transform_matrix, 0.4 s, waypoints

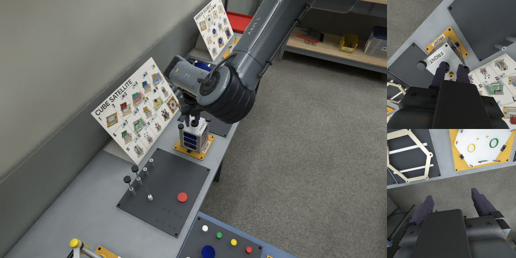R 170 -440 278, 0 0 -100, 0 -100 0, 94. L 290 298 176, 0 0 -100, 74 67 0, 30. Base. Camera 21 858 862, 27 -59 -76, -90 -43 0
right matrix: 1.000 0.001 0.001 0.170 0.001 -1.000 0.001 -0.440 0.001 -0.001 -1.000 0.278; gripper: 0.094
left matrix: -0.673 0.739 -0.001 0.290 0.739 0.673 -0.001 0.298 0.000 -0.002 -1.000 0.176; gripper: 0.030
base: 0.000 0.000 0.000

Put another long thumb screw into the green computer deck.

left matrix: -0.920 0.391 0.003 0.347 0.391 0.920 0.001 0.435 -0.003 0.002 -1.000 0.164; gripper: 0.034
